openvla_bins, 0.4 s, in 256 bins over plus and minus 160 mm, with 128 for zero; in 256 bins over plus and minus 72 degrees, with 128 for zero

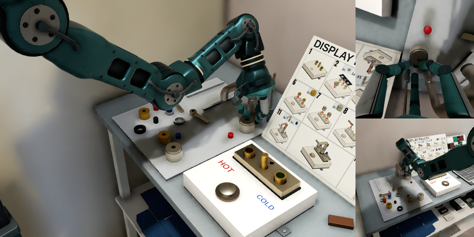R 214 -17 1088, 12 69 71, -37 -63 68, 23, tips 0 -21 152, 17 10 153, -17 10 152. Base. Camera 693, -4 -80 -59

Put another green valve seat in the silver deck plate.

133 125 134 131 129 127 41 128 128 128 128 128 128 128 128 128 128 128 128
